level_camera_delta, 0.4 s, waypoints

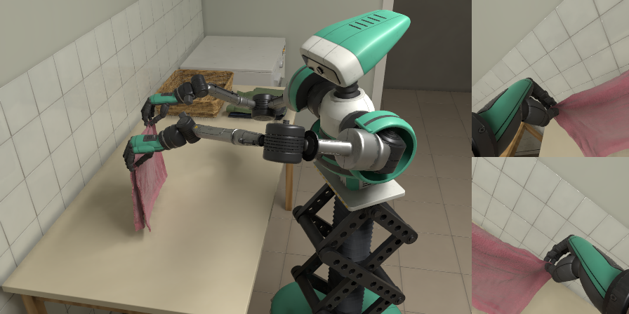R -332 762 1518, -46 88 -6, -89 -46 5, 0, tips 15 44 122, 22 58 127, 5 59 128, -13 48 122, -28 50 110. L -339 757 1239, -46 88 8, 89 46 2, 0, tips 19 -37 124, 22 -53 127, 5 -50 126, -13 -47 122, -28 -49 109. Base. Camera 1046, -2 52 86, 100 4 0

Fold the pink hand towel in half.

R504502510500519504500t506532481i497474488m500483491r500501500l500501500 L456504508501518504499t501461478i497528486m500514492r500500500l500499500 B500500500
